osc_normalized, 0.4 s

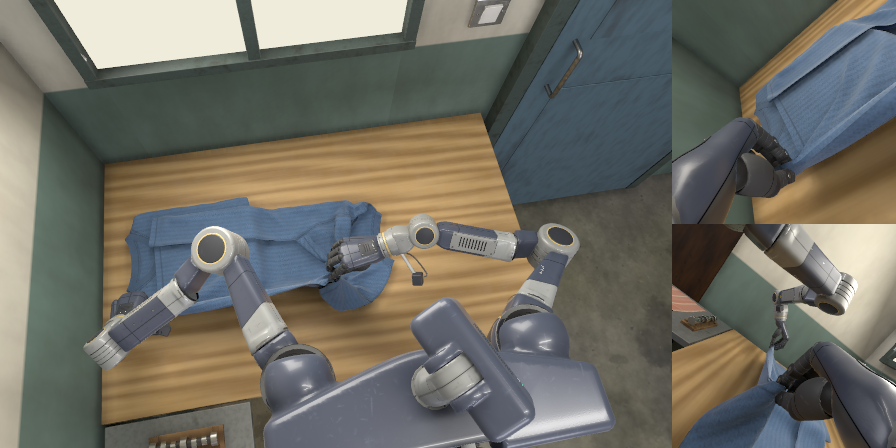R 338 97 182, -6 56 -82, -7 82 57, 0, tips 13 44 124, 22 54 127, 3 46 124, -12 47 122, -28 48 109. L 338 569 97, -1 0 -100, -100 0 1, 0, tips 14 -40 125, 19 -55 126, 4 -56 126, -12 -48 122, -28 -50 109. Base. Camera 0 174 1314, 38 -8 -92, -17 -98 2

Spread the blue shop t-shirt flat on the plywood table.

[0.278, -0.008, 0.013, -0.094, -0.007, -0.111, 1.00, 0.000, 0.000, 0.000, 0.000, 0.000, 0.000, 0.000, 0.000, 0.000, 0.000, 0.000, 0.000, 0.000, 0.000, 0.000, 0.170, 0.028, 0.052, 0.000, 0.000, 0.000, 1.00, 0.000, 0.000, 0.000, 0.000, 0.000, 0.000, 0.000, 0.000, 0.000, 0.000, 0.000, 0.000, 0.000, 0.000, 0.000, 0.000, 0.000, 0.000]
